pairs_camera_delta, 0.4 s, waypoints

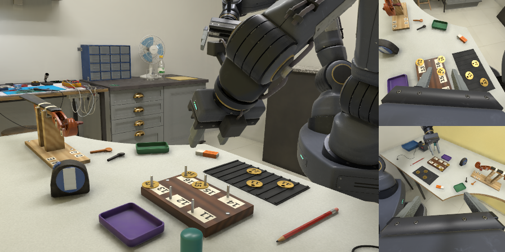R 101 -242 998, -22 80 -56, -98 -18 12, 110. L 35 24 592, -25 55 80, 94 -7 34, 49. Camera 300, 2 -97 -25

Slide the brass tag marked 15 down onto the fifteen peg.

R: position x=+0 y=+0 z=+0 rotation rx=+0.0 ry=+0.0 rz=+0.1 | L: position x=+8 y=-15 z=-24 rotation rx=+0.2 ry=+0.1 rz=-0.1
